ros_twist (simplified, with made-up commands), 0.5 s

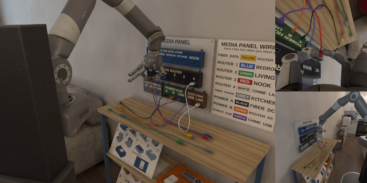R 648 -247 235, 34 15 -93, -28 96 5, 8, tips 0 -18 159, 30 127 155, 0 14 161, -30 124 158. Base. Camera -561 -465 582, 92 23 -33, 23 -97 -3

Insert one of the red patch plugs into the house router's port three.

twist: {linear: {x: -0.059, y: -0.106, z: 0.000}, angular: {x: -0.02, y: -0.02, z: -0.67}}
gripper: {position: 0.000}
thumb: {thumb_x: 0.000, thumb_y: 0.000, thumb_z: 0.000}
index: {index_x: 0.000, index_y: 0.000, index_z: 0.000}
middle: {middle_x: 0.000, middle_y: 0.000, middle_z: 0.000}
ring: {ring_x: 0.000, ring_y: 0.000, ring_z: 0.000}
cmd_vel: {linear: {x: 0.000, y: 0.000}, angular: {z: 0.000}}
